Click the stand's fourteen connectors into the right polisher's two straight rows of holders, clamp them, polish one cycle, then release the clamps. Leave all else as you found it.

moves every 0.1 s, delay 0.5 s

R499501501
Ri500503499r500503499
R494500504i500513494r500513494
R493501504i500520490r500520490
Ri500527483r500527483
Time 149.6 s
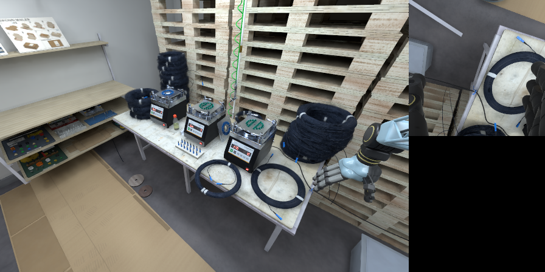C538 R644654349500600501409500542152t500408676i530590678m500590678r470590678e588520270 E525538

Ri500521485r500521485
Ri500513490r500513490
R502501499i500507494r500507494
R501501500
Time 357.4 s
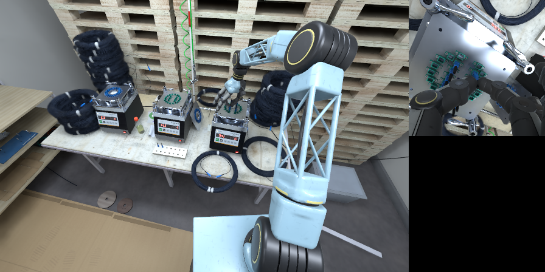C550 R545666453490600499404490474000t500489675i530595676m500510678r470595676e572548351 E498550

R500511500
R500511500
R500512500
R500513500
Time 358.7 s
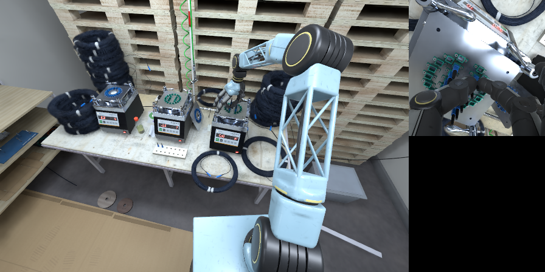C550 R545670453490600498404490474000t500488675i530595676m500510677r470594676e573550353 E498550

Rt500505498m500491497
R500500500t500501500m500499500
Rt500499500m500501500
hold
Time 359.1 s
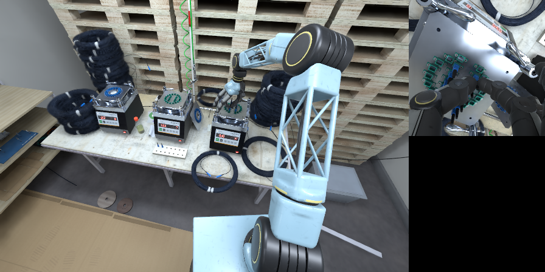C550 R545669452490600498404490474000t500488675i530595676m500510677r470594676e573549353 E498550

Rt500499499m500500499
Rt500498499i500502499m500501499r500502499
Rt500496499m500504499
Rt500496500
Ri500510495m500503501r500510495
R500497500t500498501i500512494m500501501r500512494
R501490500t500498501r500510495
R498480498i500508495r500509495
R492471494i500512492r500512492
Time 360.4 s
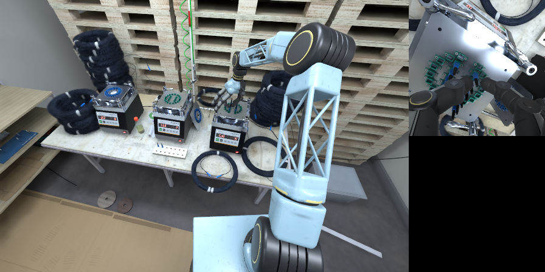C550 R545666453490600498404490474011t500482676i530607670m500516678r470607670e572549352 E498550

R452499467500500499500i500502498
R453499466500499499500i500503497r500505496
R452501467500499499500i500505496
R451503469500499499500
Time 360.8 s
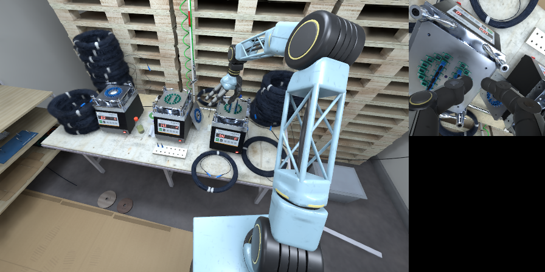C550 R535657446491600499404491473012t500481676i530622659m500517678r470621661e569542346 E498550

R451509473500499499500i500502498
R449514477500499499500
R450521481500499499500
R451527486500499499500
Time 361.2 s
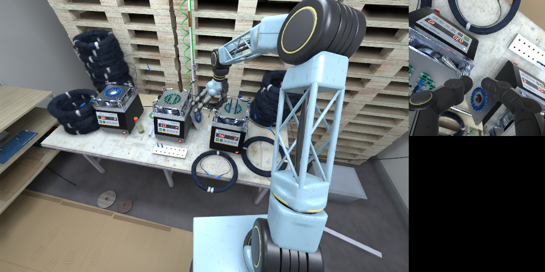C550 R518656434492600499404492473012t500481676i530621660m500517678r470622660e560534339 E498550

R453532492500499499500
R455536497500499499500
R457540501501499499500
R459542504501499499500
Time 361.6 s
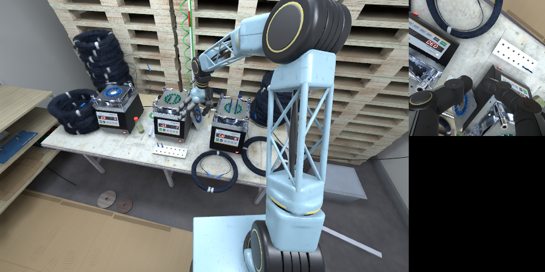C550 R498659423494600499404494472012t500481676i530625657m500517678r470625657e551532337 E498550

R460542505501499499500
R460543506
R461543506501499499500
R461543506
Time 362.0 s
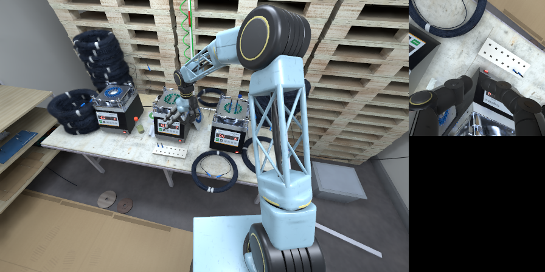C550 R477673419496600499405496470012t500481676i530624657m500517678r470625657e539538343 E498550

R461543506501499500500
R461543505501499500500
R461543506
R461543506501499499500
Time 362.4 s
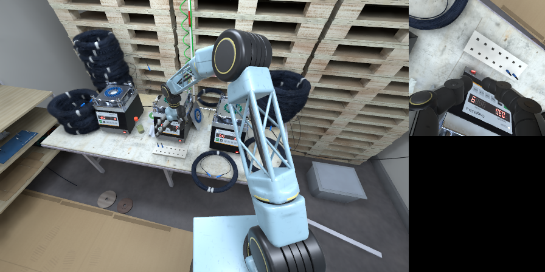C550 R460690421498600499405498469012t500481676i530624657m500517678r470625657e526551352 E498550

R463540506
R468535505
R476527504
R484518503
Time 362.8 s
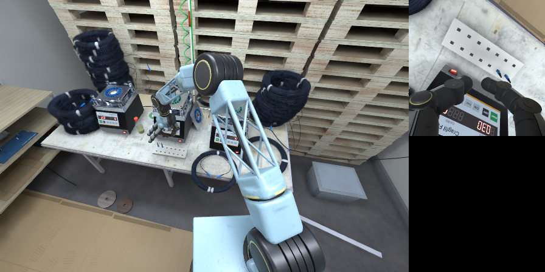C550 R445707424499600499405499468012t500481676i530624657m500517678r470625657e512566359 E498550

R491510502
hold
hold
hold
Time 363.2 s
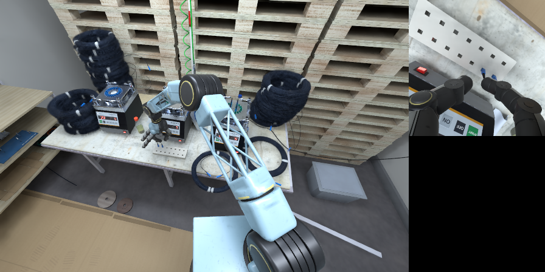C550 R432720425501600499405500468012t500481676i530624657m500517678r470625657e500584363 E498550

hold
hold
R500506500
R500512500
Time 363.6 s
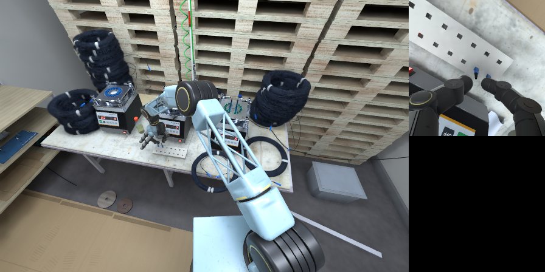C550 R427726426500600499405500468012t500481676i530624657m500517678r470625657e496590363 E498550

R500518500
R500518500
R501515499
R500509500
R500504500
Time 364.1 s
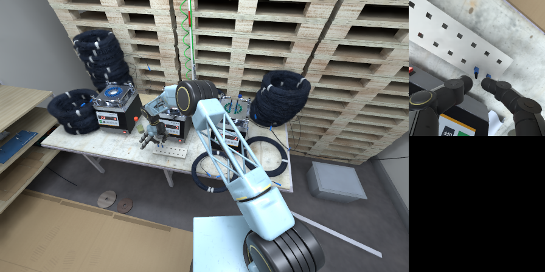C550 R427726426500600500405500468012t500481676i530624657m500517678r470625657e496590363 E498550

hold
hold
hold
Rt500503500m500497500
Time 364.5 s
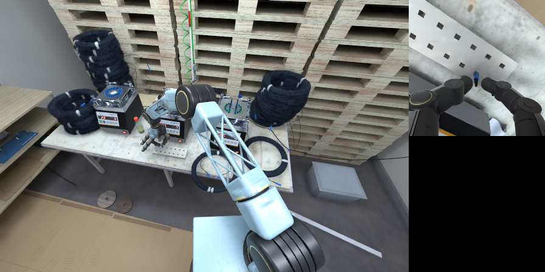C550 R427732426500600500405500468012t500481676i530624657m500517678r470625657e495594364 E498550

Rt500505500m500496500
Rm500496500
Rt500505500m500496500
Rt500505500m500496500
Rt500505500m500495500
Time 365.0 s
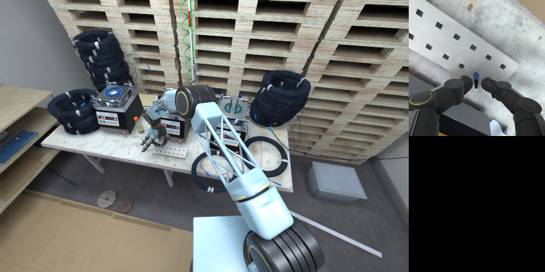C550 R427733426500600500405500468012t500481676i530624657m500517678r470625657e495595364 E498550

Rt500502499m500496498r500499501
Rt500505497i500495504m500490495r500496504
Rt500509495i500493506m500484492r500493506
Rt500510495i500492506m500484492r500491507
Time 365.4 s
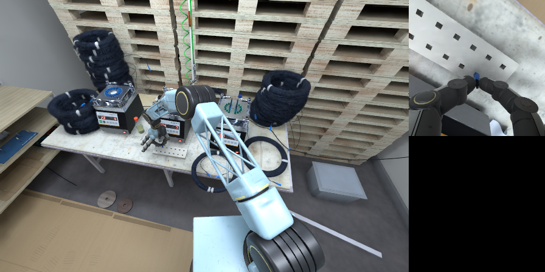C550 R427733426500600500405500468003t500487676i530624657m500512678r470625657e495595364 E498550

Rt500511496i500492506m500484493r500491507
Rt500510496i500492506r500494504
Ri500492505r500497502
Ri500492505
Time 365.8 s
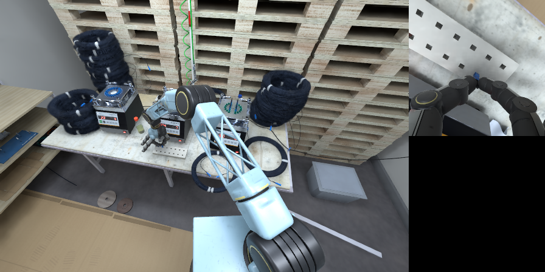C550 R427733426500600500405500468000t500488676i530622659m500511678r470623659e495595364 E498550

Ri500492505
R500500500i500492505
R500496500i500492505r500502498
R500491500
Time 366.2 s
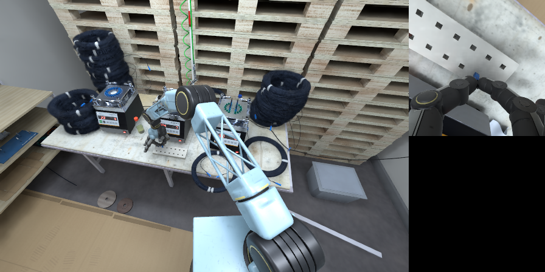C550 R427733426500600500405500468000t500489675i530612667m500511677r470607671e495595364 E498550

R501482500
R501474500
R500468500
R500469500
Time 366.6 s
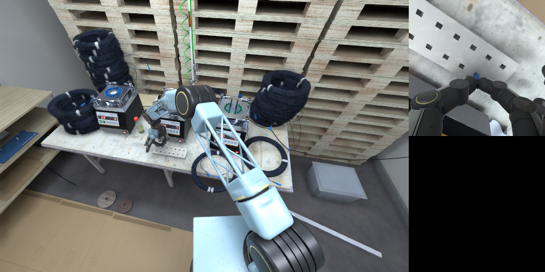C550 R427733426500600500405500468000t500489675i530602673m500511677r470605672e495595364 E498550

R500480500500500500500
hold
hold
hold
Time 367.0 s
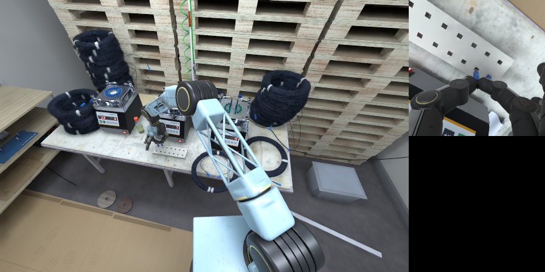C550 R427725426500600500405500467000t500489675i530598676m500511677r470602674e496590363 E498550

hold
R508494499
R517486497
R529475496501500501500
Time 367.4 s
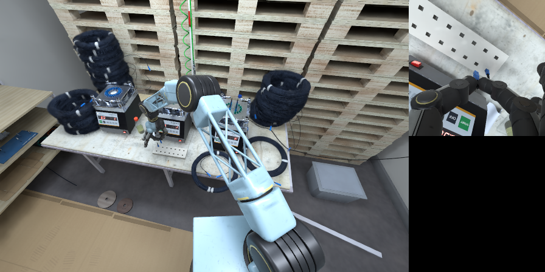C550 R427718426500600500405500467000t500489675i530598676m500511677r470602674e497584362 E498550

R537469494502500501500
R542464494502501501500
R544462493501501502500
R546461493501501502500
R546462493502501502500
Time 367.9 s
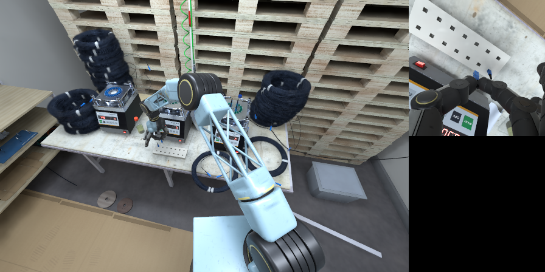C550 R430715426500600500405500468000t500489675i530598676m500511677r470602674e500580361 E498550

R545462492502501502500
R545462493502501502500
R546461493502501502500
R546461493502500502500
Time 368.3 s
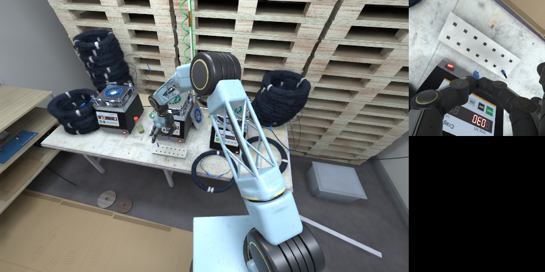C550 R446701423497600503405499468000t500489675i530598676m500511677r470602674e513562357 E498550

R545462493502500502500
R546463494502501502500
R547464495502501502500
R549466498502501502500
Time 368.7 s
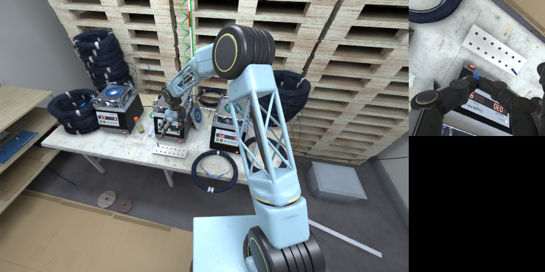C550 R464686421494600507405497469000t500489675i530598676m500511677r470602674e528545348 E498550

R551471503502501502500
R553476508502501503500
R554482513503501503500
R555487518503501502500
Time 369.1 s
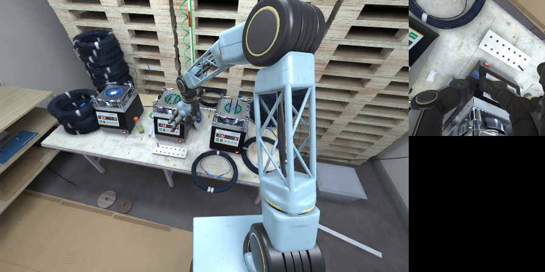C550 R482670418491599511405495470000t500489675i530598676m500511677r470601674e542532336 E498550

R554494522502501502500
R554500526502501502500
R554504529502501502500
R553506529503501502500
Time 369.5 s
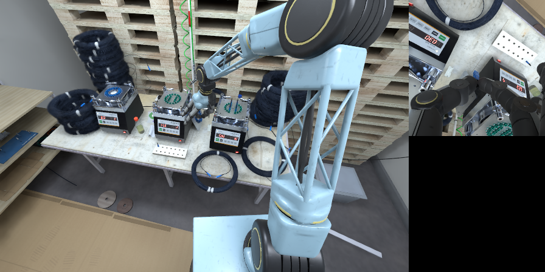C550 R500658418488598515405493470000t500489675i530598676m500511677r470601674e555523324 E498550

R551511528503501502500
R548517527
R540521523502501501500
R531521517502501501500
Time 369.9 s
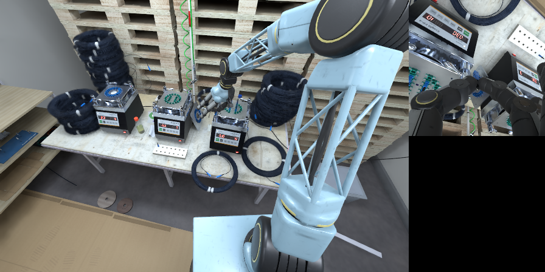C550 R525653427485597519405491471000t500489675i530598676m500511677r470601674e567523323 E498550

R519515510
R511508506501500500500
R504504503
hold
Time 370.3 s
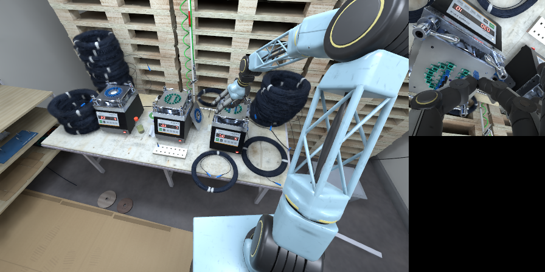C550 R545657438482596522405489472000t500489675i530598676m500511677r470601674e578529328 E498550

hold
hold
hold
hold
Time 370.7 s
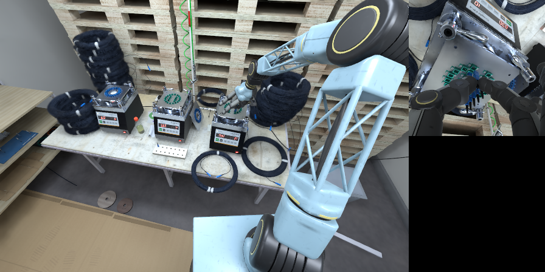C550 R554663443481595524405488472000t500489675i530598676m500511677r470601674e584534332 E498550

hold
R500504499500499501500
R500506499500498502500
R502506499
R502504499
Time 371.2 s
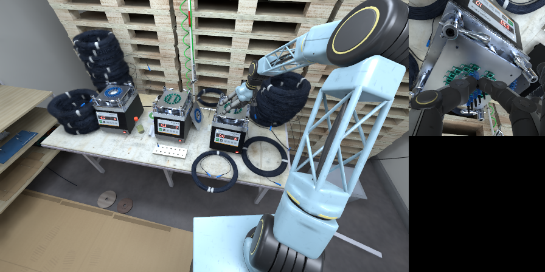C550 R555663443482595524405488472000t500489675i530598676m500511677r470601674e584534332 E498550

R501502497
R501502497
R502502497
hold
R499501501496500497500
